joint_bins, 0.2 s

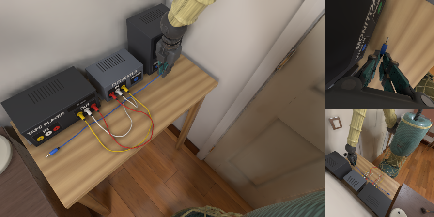R joints 140 4 -4 112 -5 -23 79, 709 -293 59, 9 -4 -100, -98 -16 -8, 10. Torso joints 575. Camera 326 152 679, 34 -42 -84, -68 -73 9

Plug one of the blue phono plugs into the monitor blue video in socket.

138 133 129 139 118 145 114 0 128
